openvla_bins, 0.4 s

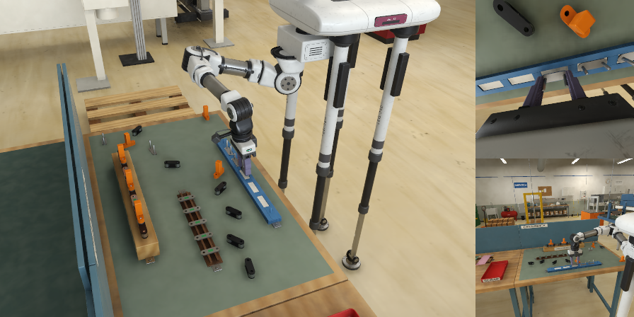R 23 29 1422, 8 80 59, -37 -53 76, 43. Base. Camera 1738, 1 -82 -57

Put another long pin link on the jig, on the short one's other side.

127 133 132 133 126 131 69 128 128 128
